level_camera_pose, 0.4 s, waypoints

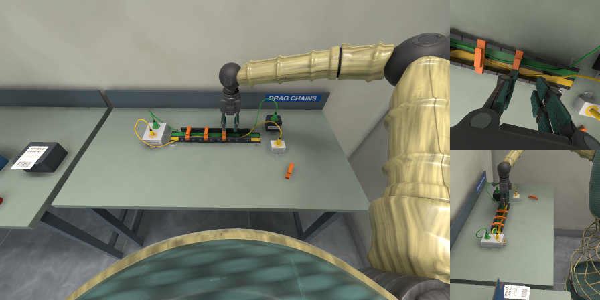R 23 565 627, 0 100 1, 100 0 -4, 36. Base. Head -8 50. Camera 667, 0 76 65, 100 0 0
R506641407500600501600500496036 B500500500 E500500

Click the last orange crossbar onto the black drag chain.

R536638384502600499597498474036
